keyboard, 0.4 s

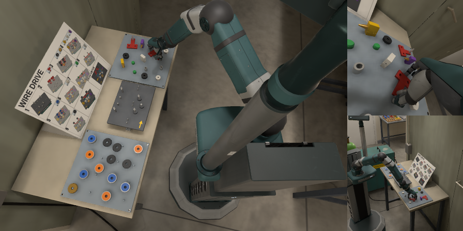R -51 952 773, 6 100 5, -66 0 75, 43, tips 15 7 124, 15 86 125, 6 44 68. Base. Camera 1827, 4 92 39, 100 -5 0

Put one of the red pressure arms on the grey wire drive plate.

> r7 x15 middle 0 0 -2
